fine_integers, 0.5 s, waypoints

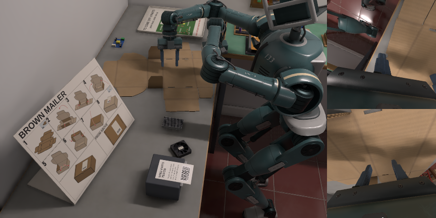R 505 -148 48, -3 37 -93, -99 -12 -2, 56. L 299 -137 53, -8 -1 -100, 99 7 -8, 0. Base. Camera 507 1119 946, 1 -73 -69, -100 -3 1
50546,-14784,4812,-21411,18871,3887,5637,29866,-13709,5259,-21029,-22607,915,0,0,0,0

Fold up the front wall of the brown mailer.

50320,-14325,4220,-20853,19539,3964,5637,29792,-13473,4625,-21084,-22501,1065,0,-1,14,4
